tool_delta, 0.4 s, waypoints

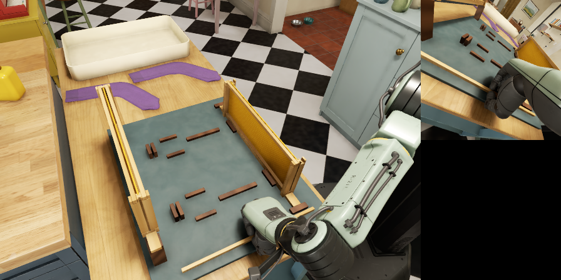R 107 648 293, -2 100 5, -33 -5 94, 0, tips 22 44 128, 25 66 131, 8 53 88, -14 49 78. Base. Camera 658, 0 73 69, 100 -1 0

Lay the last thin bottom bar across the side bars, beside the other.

R500501483500500500501t502517491i504483490m500499494r500500494 B500500500
